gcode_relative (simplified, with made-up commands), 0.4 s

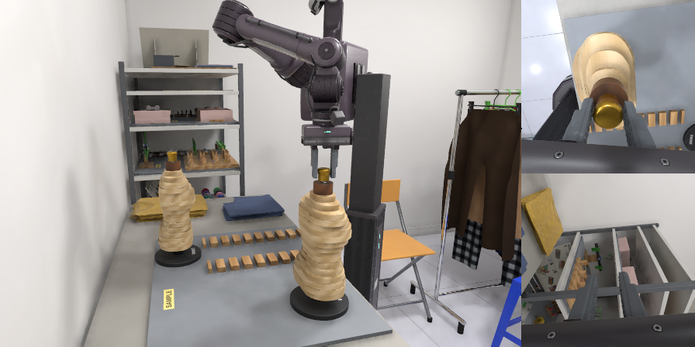R 248 -250 362, 88 48 -1, 1 0 100, 24. L -126 500 378, 0 0 -100, 83 55 0, 34. Base. Camera -438 1319 580, 51 -83 -23, -85 -52 0

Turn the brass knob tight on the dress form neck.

T2 G91 G1 X0.0 Y0.0 Z0.0 A0.0 B0.0 C-0.2 S41.7
